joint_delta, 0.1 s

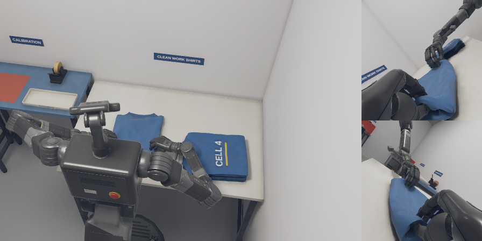R joints 5 44 -28 101 111 -45 -80, 365 -122 843, 17 55 -82, 25 78 57, 6, tips 15 37 124, 21 58 125, 4 58 125, -12 57 122, -28 59 109. L joints 69 54 -122 101 44 29 12, 365 102 841, 20 -58 -79, -25 75 -61, 7, tips 15 -37 124, 21 -59 125, 4 -59 125, -13 -59 122, -28 -59 110. Torso joints 350. Base. Camera -767 -375 2444, 65 6 -76, 14 -99 4

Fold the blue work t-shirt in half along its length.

R502498497501497502503514t500490500i500508500m500507500r500508500l500507500 L499497503500502497499513t500510501i500493500m500493500r500493500l500494500 B500500500
